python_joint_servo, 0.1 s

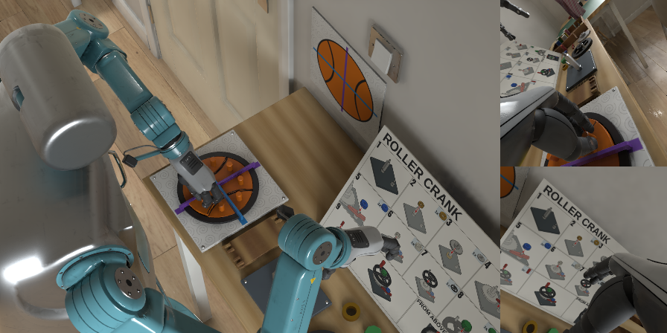R joints 41 28 -9 126 30 -115 26, 476 -263 234, 0 0 -100, 100 0 0, 96, tips 15 -12 123, 21 106 124, 4 106 125. L joints 34 47 -71 137 27 -61 21, 292 72 40, 5 -2 -100, -49 87 -4, 6, tips 15 -37 124, 21 -58 125, 4 -58 125. Torso joints 331. Camera 130 -782 1576, 16 49 -86, 93 -37 -4
right.servo_j([0.716, 0.491, -0.161, 2.197, 0.531, -2.010, 0.446])
right.gripper.move(0.096)
right.move_thumb(0.015, -0.012, 0.123)
right.move_index(0.021, 0.106, 0.124)
right.move_middle(0.004, 0.106, 0.125)
left.servo_j([0.598, 0.827, -1.231, 2.391, 0.468, -1.056, 0.359])
left.gripper.move(0.006)
left.move_thumb(0.015, -0.037, 0.124)
left.move_index(0.021, -0.058, 0.125)
left.move_middle(0.004, -0.058, 0.125)
torso.move(0.331)

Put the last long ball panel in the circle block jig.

left.servo_j([0.588, 0.823, -1.236, 2.380, 0.455, -1.047, 0.357])
left.gripper.move(0.000)
left.move_thumb(0.014, -0.041, 0.123)
left.move_index(0.021, -0.056, 0.125)
left.move_middle(0.004, -0.056, 0.125)
